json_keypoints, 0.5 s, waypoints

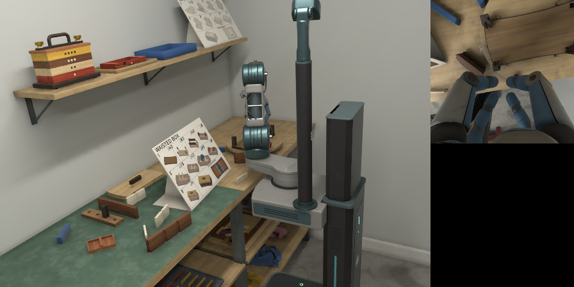R 360 -348 183, 2 -1 -100, -84 -54 -1, 28, tips 0 -23 158, 23 0 157, 0 24 157, -24 0 157. Base. Camera -485 1410 817, 50 -79 -35, -86 -51 -9
{"arm": {"points": [357.3, -346.8, 302.7, 380.2, -334.8, 183.0, 339.8, -360.9, 182.4], "thumb": [0.0, -23.4, 157.7], "index": [23.4, 0.0, 157.1], "middle": [0.0, 23.7, 157.5], "ring": [-23.6, 0.0, 157.2]}, "base": [0.0, 0.0, 0.000]}

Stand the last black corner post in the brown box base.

{"arm": {"points": [350.4, -157.2, 320.1, 367.9, -132.3, 201.6, 345.8, -174.3, 199.1], "index": [23.5, 0.0, 157.1], "middle": [0.0, 23.8, 157.4], "ring": [-23.7, 0.0, 157.2]}}
